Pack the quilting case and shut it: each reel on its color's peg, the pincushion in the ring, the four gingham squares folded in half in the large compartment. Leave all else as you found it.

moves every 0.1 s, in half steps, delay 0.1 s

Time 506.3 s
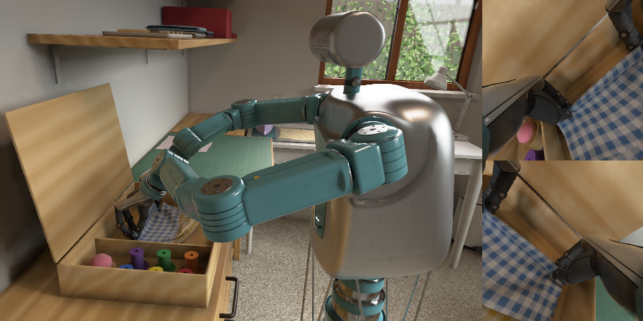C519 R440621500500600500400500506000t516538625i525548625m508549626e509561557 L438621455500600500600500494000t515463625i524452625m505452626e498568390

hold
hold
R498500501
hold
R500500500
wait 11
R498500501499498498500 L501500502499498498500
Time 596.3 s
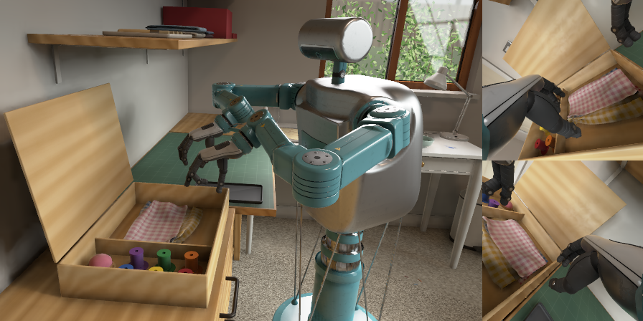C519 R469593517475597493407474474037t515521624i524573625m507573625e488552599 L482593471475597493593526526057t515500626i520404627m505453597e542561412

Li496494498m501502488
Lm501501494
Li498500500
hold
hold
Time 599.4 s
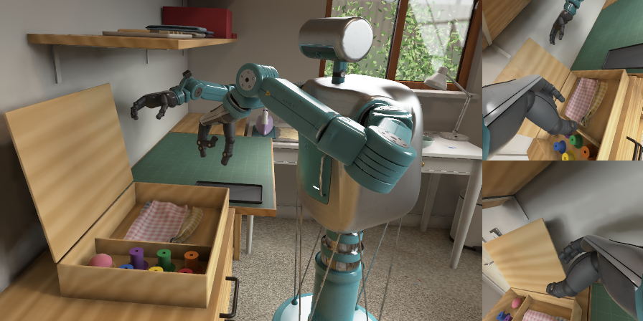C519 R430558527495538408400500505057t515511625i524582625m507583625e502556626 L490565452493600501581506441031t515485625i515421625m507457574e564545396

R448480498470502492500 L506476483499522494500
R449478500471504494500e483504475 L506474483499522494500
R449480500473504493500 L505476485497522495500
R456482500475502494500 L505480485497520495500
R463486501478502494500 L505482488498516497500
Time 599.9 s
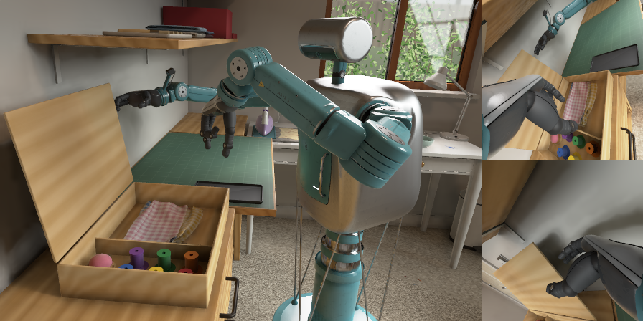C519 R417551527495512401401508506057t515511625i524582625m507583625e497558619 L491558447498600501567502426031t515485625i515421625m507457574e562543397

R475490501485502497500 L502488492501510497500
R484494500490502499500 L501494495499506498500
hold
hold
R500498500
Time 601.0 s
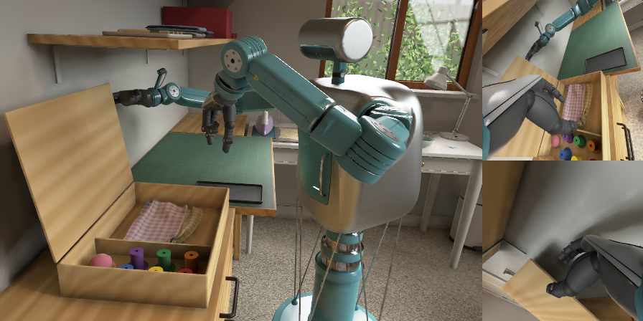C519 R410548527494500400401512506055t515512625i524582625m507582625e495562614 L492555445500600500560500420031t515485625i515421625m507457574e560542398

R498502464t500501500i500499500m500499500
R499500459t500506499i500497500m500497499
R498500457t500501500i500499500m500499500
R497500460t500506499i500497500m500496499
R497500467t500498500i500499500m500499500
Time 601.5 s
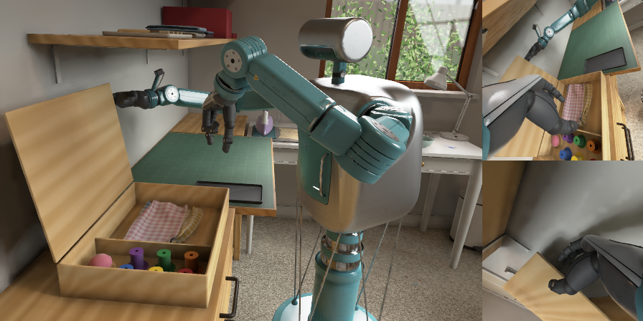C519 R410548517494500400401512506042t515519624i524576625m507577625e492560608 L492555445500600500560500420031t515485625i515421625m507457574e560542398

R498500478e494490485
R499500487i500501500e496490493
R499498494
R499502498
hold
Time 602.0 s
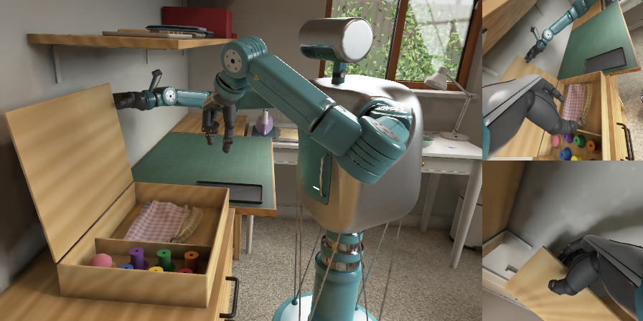C519 R409548512494500400401512506043t515518624i524576625m507576625e490559605 L492555445500600500560500420031t515485625i515421625m507457574e560542398

hold
Rt500505500i500495500m500495500
Rt500511500i500489500m500490500 L500500500
Rt500512500i500489500m500489500
Rt500507500m500493500
Rt500504499i499498499m500498499
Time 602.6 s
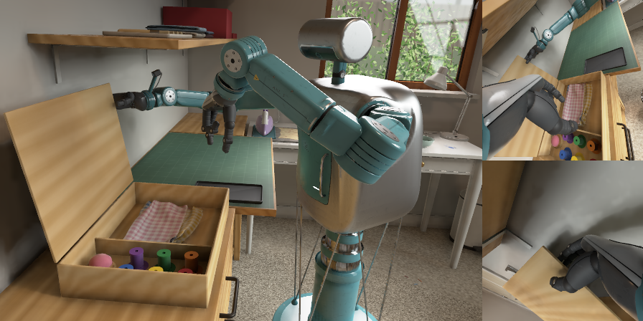C519 R409548512494500400401512506026t515526624i524567625m507567625e490559605 L492555445500600500560500420031t515485625i515421625m507457574e560542398

Rt500499500i500499500m500499500
Ri500501500m500500501
Rt500506499i500497500m500497500
Rt500501500i500499500m500499500
Rt500501500i500500501m500499500
Rt501507498i500497499m500496498
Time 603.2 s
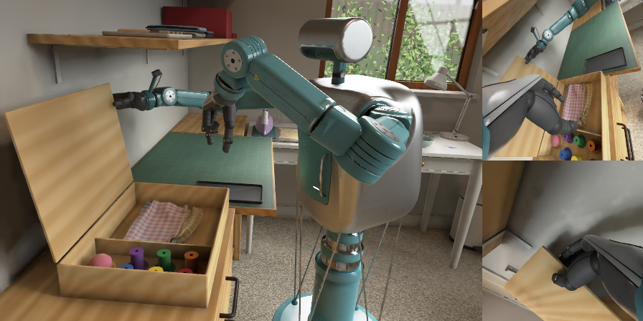C519 R409548512494500400401512506016t515532624i524563625m507563625e490559605 L492555445500600500560500420031t515485625i515421625m507457574e560542398

Rt500499500i500501500m499500500
Rt500506499i499497499m500497499
Rt501510497i499495498m500495498
Rt501515495i499492498m500493497
Rt500496501i501503501m500502501
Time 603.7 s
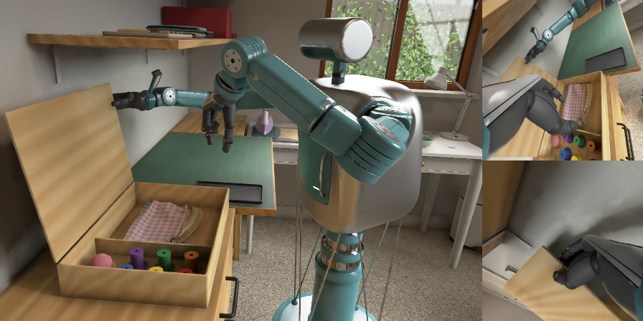C519 R409548511494500400401512506006t516538622i523559624m506558623e490559605 L492555445500600500560500420031t515485625i515421625m507457574e560542398

Rt500501500i500502501m500502501
Rt501504499i500501500m500500501
R500500500t499494502i500501501m500503502
Rt499493502i501502501
Rt499492502
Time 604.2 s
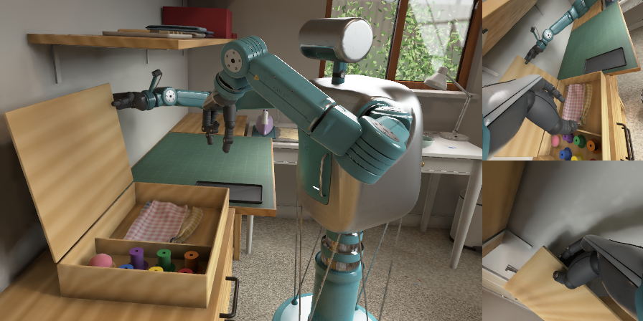C519 R409548512494500400401512506010t515535623i523561625m506560625e490559605 L492555445500600500560500420031t515485625i515421625m507457574e560542398

R502500499t500497501m500501500
R509498499t500501500
R516498500501500502500
R521498499500500504500
R524498497500500507500
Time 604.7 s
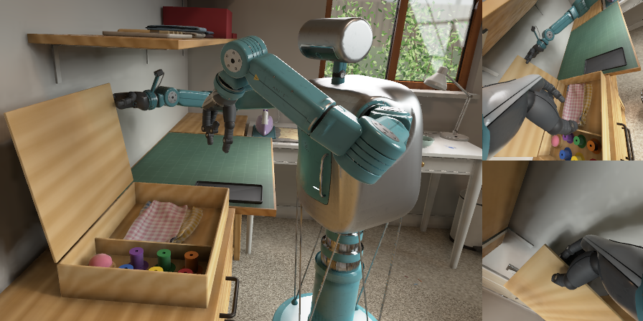C519 R412548512494500400401511506016t515531624i524562625m506562625e491558606 L492555445500600500560500420031t515485625i515421625m507457574e560542398

R527498498501500509500
R528498497500498512500
R528498497500498512500e509522511
R528498497500500512500e511526510
R530500499501500513500
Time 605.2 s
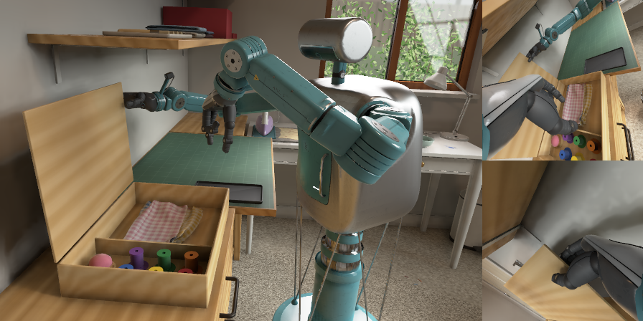C519 R419548511494500400400501506015t515532624i524562625m506562625e493564609 L492555445500600500560500420031t515485625i515421625m507457574e560542398

R531500498501500513500
R531502498500500512500
R530502499500500512500
R530502499500498512500
R531504498500498512500
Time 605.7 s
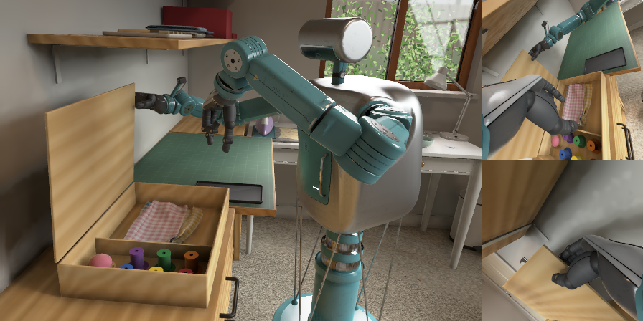C519 R427548511494500400401490506015t515532624i524562625m506562625e496573611 L492555445500600500560500420031t515485625i515421625m507457574e560542398

R531504498501500513500
R530506499501500513500
R528506497500500512500
R528508497500500512500
R530508499500500512500
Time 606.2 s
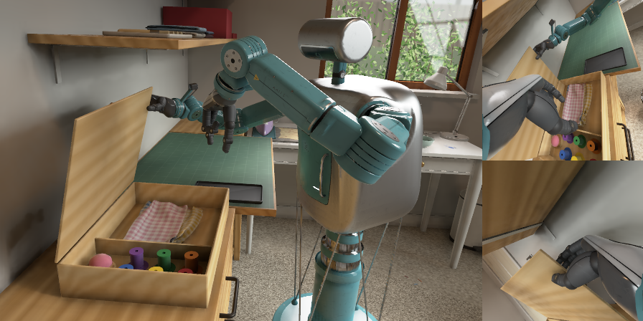C519 R435549510494500400403478506016t515531624i524562625m506562625e500581611 L492555445500600500560500420031t515485625i515421625m507457574e560542398

R530508499500500512500t501500500
R527508498500498512500
R527510498501498513500t501501500
R528510500501500513500
R530512499500500512500
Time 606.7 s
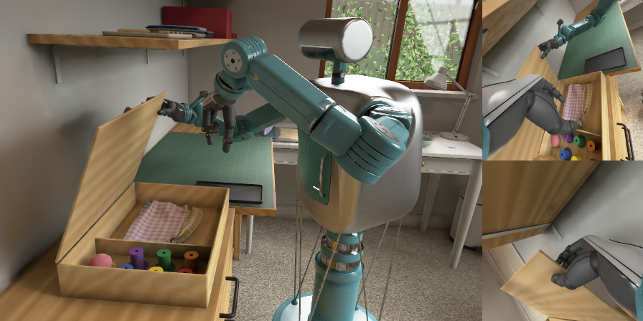C519 R443551510494500400406467505016t515531625i524562625m506562625e505588611 L492555445500600500560500420031t515485625i515421625m507457574e560542398

R527512498500500512500
R527512498500500512500t500502499
R527512498500500512500
R527514498500500512500
R525514499500500512500t500502500
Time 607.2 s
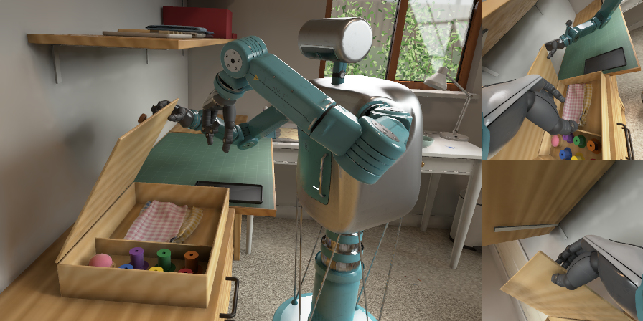C519 R450555509494500400410457506016t515531624i524562625m506562625e510595611 L492555445500600500560500420031t515485625i515421625m507457574e560542398

R527516498501498513500
R525516499501498513500t501503500
R525516499500500512500
R524518497500500512500
R524518497500500512500t501503499
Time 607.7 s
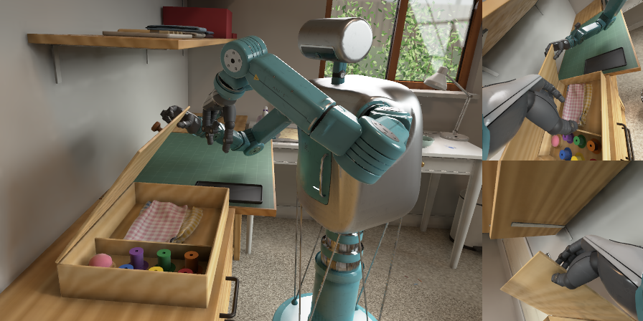C519 R457559509494500400415447505016t515531625i524562625m506562625e516601610 L492555445500600500560500420031t515485625i515421625m507457574e560542398

R522518498500500512500
R521518499500500512500
R518514499501500509500
R513510499500500507500
R509508499500498504500
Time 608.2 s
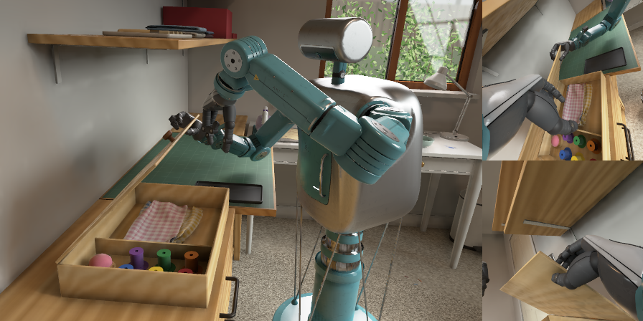C519 R463564508494500400421439505015t515532624i524562625m506562625e522606609 L492555445500600500560500420031t515485625i515421625m507457574e560542398

hold
R503502501501500502500
R500500500
hold
hold
L498498501500504500500
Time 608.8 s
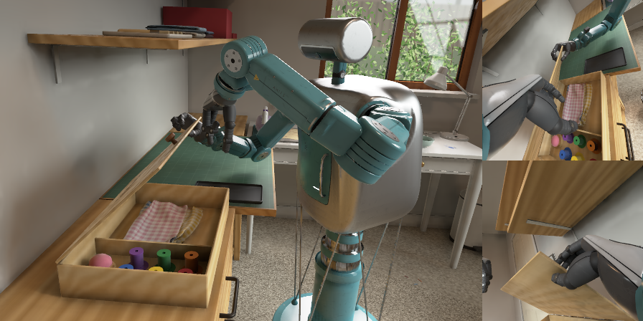C519 R464565508494500400423437504015t515532624i524562625m506562625e524607609 L492555445500600500560500420031t515485625i515421625m507457574e560542398

L498496504501506502500
L494494506500510504500
L492494507499514505500
L491492508497516506500
L490490511497516506500
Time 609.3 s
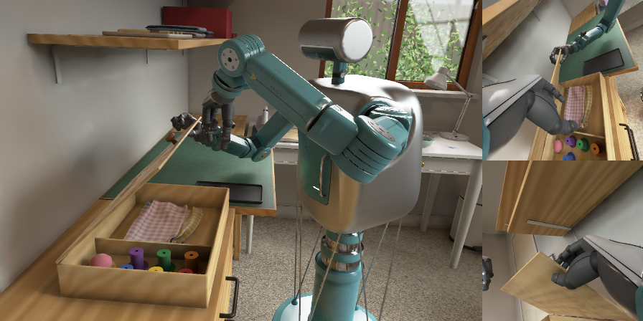C519 R464565508494500400423437504015t515532624i524562625m506562625e523607609 L491554446497600500554501416031t515485625i515421625m507457574e558542399

L490490511500518507500
Rt500502500 L490492511500518507500
R500500500 L489492509498518508500e489492509
L489490509498518508500
L490490511497518506500
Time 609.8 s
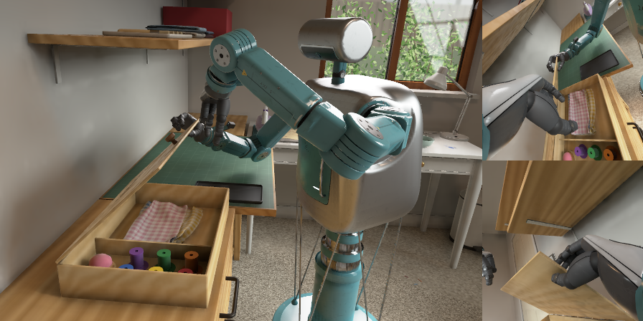C519 R464565508494500400422437504016t515531625i524562625m506562625e524607609 L488552449490600499539503408031t515485625i515421625m507457574e554541402

L490492511497518506500
Rt501503499 L489490509500518507500
L491490508500518507500
L489492509498518508500
L488490512498518508500
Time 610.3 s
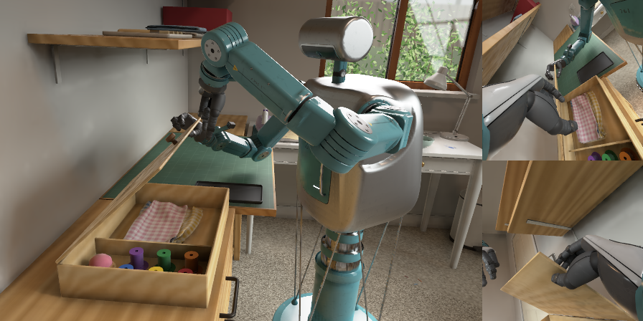C519 R464565508494500400422437504016t515531625i524562625m506562625e524606609 L485549451484599500523504403031t515485625i515421625m507457574e550540405

L487490510497516506500
Rt501503499 L483494510499518505500
L471498510498518504500
Rt501504499 L459500510497518502500
L452504512497516502500
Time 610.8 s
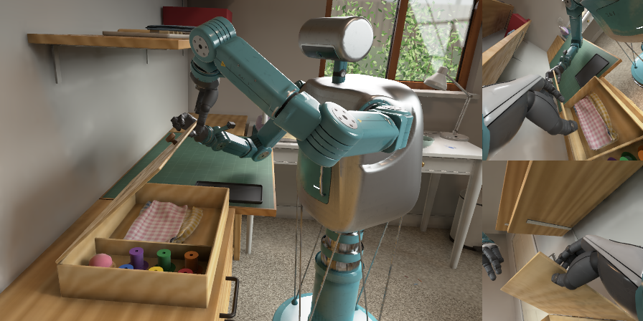C519 R464565508494500400423437504016t515531624i524562625m506562625e524606609 L480547454478598502506503400031t515485625i515421625m507457574e544538410

L451510511496514500500
L457524506496510500500
L465534504
L473536502498502501500
Rt500503500 L479532501
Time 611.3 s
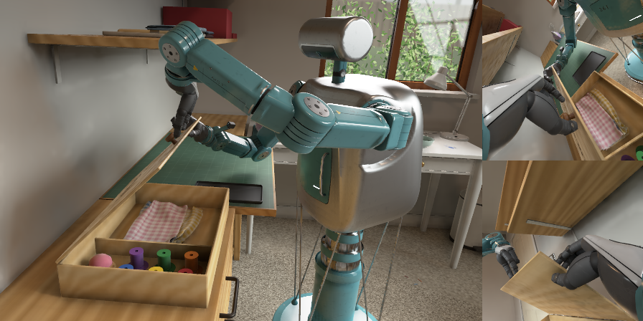C519 R464565508494500400422437504015t515532624i524562625m506562625e524606609 L468552457478598501494500400031t515485625i515421625m507457574e535537421

L485524502
L491516501
hold
hold
hold
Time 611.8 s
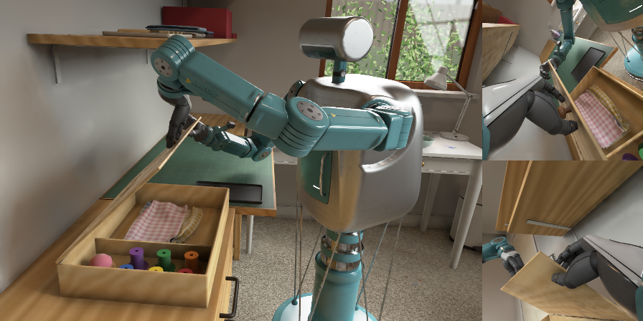C519 R464565508494500400422437504015t515532625i524562625m506562625e524606609 L465557457478597501494500400031t515485625i515421625m507457574e533539423

hold
Lt500497500i500503500
Lt500494500i500505500
Rt500502499 Li500505500
Lt500495500i500505500
Lt500495500i500505500
Lt500495500i500505500
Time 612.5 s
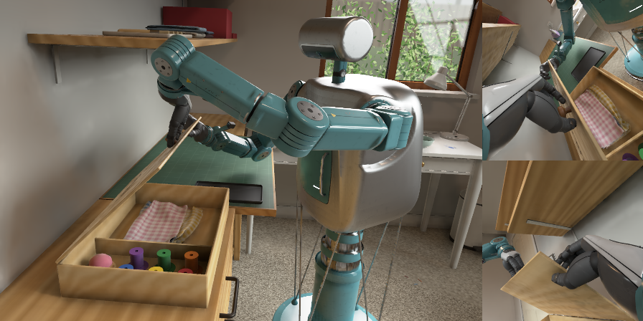C519 R464565508494500400422437504015t515532624i524562625m506562625e524606609 L465557457477597501494500400023t515479625i515427626m507457574e533539422

Rt501503499 Lt500495500i500505500
Lt500495500i500505500
Lt500494500i500505500
Lt500494500i500506500
Lt500495500i500506500
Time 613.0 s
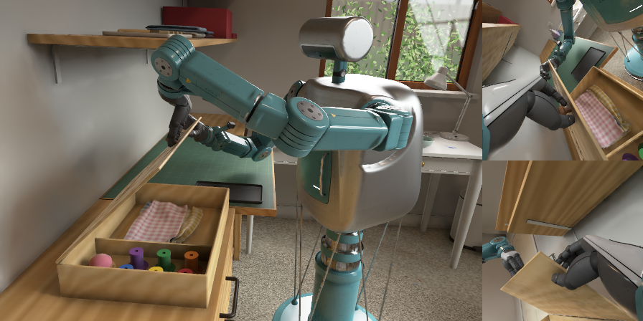C519 R464565508494500400422437504015t515532624i524562625m506562625e524606609 L465557457478597501494500400012t515472625i515434626m507457574e533539422

Lt500494500i500506500
Lt500494500i501506500
Lt500496500i501506500
Li500502499
Lt500491497i501509497m500500499
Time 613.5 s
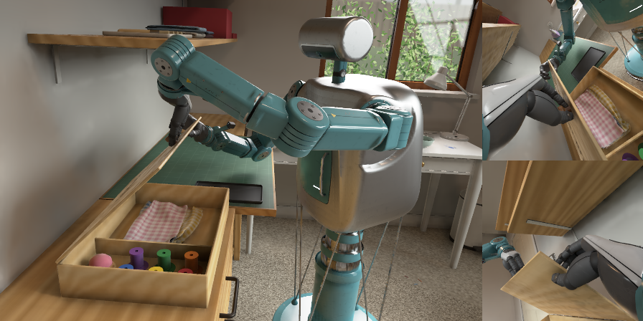C519 R464565508494500400422437504015t515532624i524562625m506562625e524606609 L465557457478597501494500400002t516466625i516441626m507457574e533539422

Lt501484494i502515494m500500497
Lt501488495i502511496
Lt500491497i501509497m500500497
Lm500500497
Lm500500497
Rt500502500 Lm500500497
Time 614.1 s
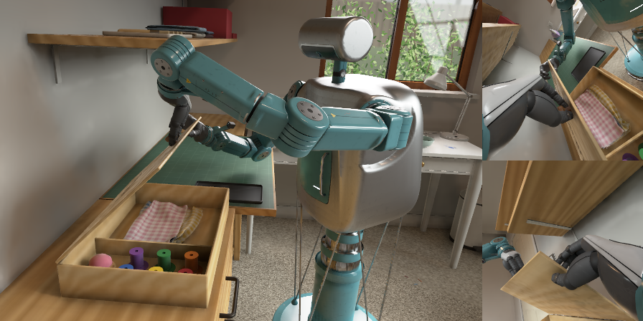C519 R464565508494500400422437504015t515532624i524562625m506562625e524606609 L465557457478597501494500400000t516465624i516443625m507457570e533539422

hold
Lm500500497
hold
Lm500500497
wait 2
Rt500496500i500505500m500506500 Lm500499498
Rt500489500i500510500m500511500
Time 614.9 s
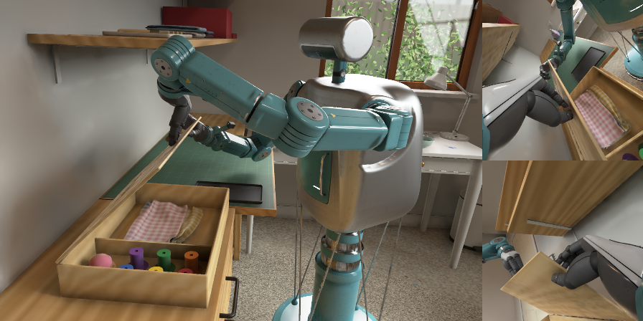C519 R464565508494500400422437504015t515532624i524562625m506562625e524606609 L465557457478597501494500400000t516465624i516443625m507456564e533539422

Rt500488499
Rt500492500
Rt500497500 L500498500
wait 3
R501500506
R502500515
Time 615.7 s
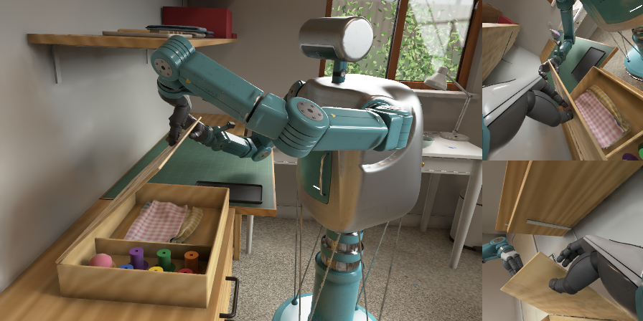C519 R464565508494500400422437504037t515520624i524572625m506573625e524606609 L465557457478597501494500400001t516465624i516443625m507455563e533539422

R502500527
R501500534
R503500540
R501498546
R504500546499500498500
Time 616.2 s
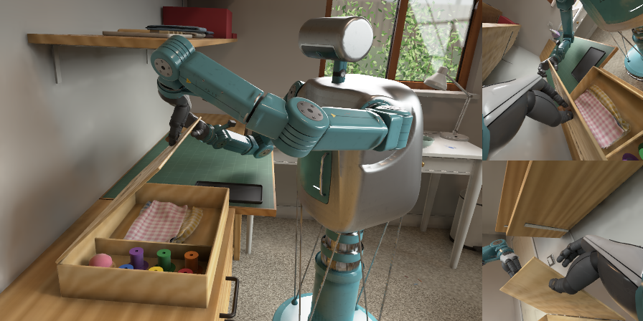C519 R464565516494500400423437504037t515520624i524572625m506573625e527604616 L465557457478597501494500400001t516465625i516443625m507455563e533539422

R509498546
R514496543499500494500 L504502500
R519494540498500489500 L509506499
R523494540500500488500 L513510499501500502500
R525492539500500488500 L516514500e517510474
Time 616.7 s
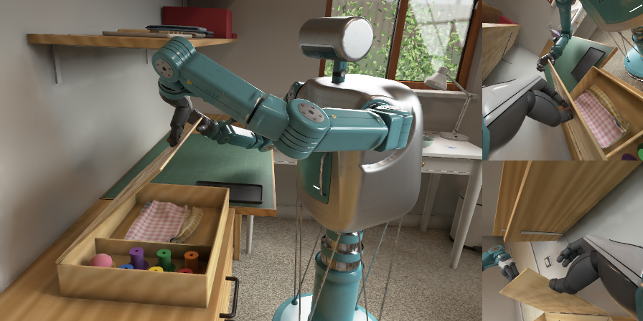C519 R467564528494500400420441505037t515520624i524572625m506573625e533601626 L466558457478597501494500400001t516465624i516443626m507455563e534540421

R523494531498500489500 L521520499501500502500e524516470
R519494524499500491500 L522522498499500503500
R513494518499500494500 L525524499
R509498511500500496500 L527528498501500502500
R505500504 L525530499501500502500
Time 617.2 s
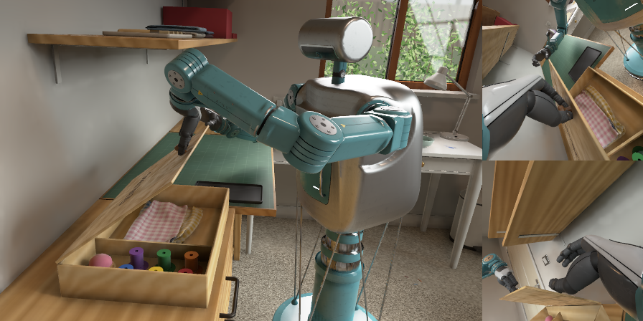C519 R473562536494500400415448505037t515520624i524572625m506573625e540597634 L471564456475597501494500400001t515465625i516443626m507455563e539545414

L525532499501500502500t501489496i502511496
L522532498t501487495i502513495
L522532498499500503500t501489496i502511496
L521532499t501487496i502513495
L521534499500502500500t502485495i503515494
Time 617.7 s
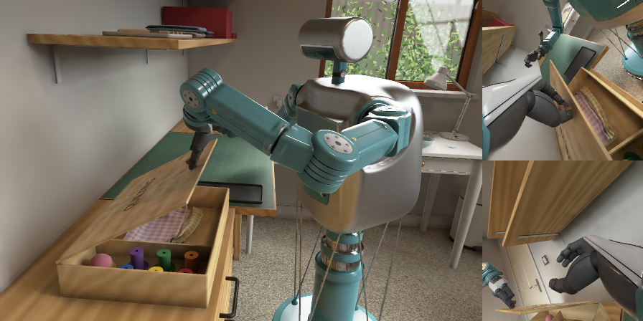C519 R473562536494500400414449505037t515520624i524572625m506573625e541596635 L477572456472596502495500400000t516464624i516442625m507455563e546552407

L519534501500502500500t501484494i503517493
L519536501t502482494i504519493
L517536502500500500500t502481493i504520492
L515536503
L516536500497502499500t498479492
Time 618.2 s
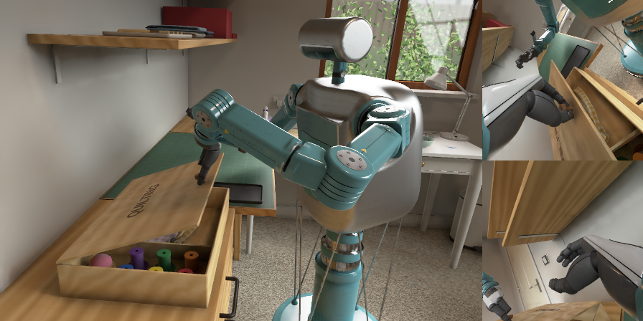C519 R473562536494500400414449505037t515520624i524572625m506573625e541596635 L482582456470595503495501400001t519465625i519443626m507455563e553558403

L516536500497502499500e516508491
L516536500
L514534501
L512532500
L510530501
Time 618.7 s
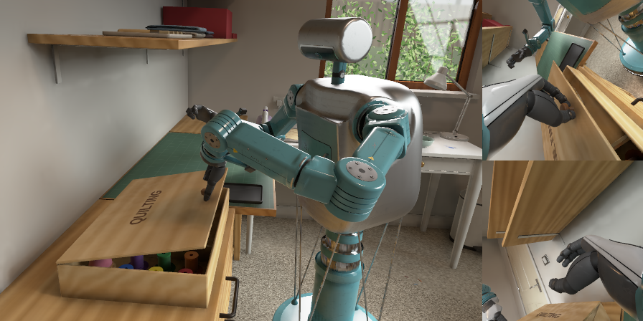C519 R473562536494500400414449505037t515520624i524572625m506573625e541597635 L485592455468595503495501400002t521467625i522443626m507455563e558562401

L509528499
L507526500
L507522500
L504520500
L504516500
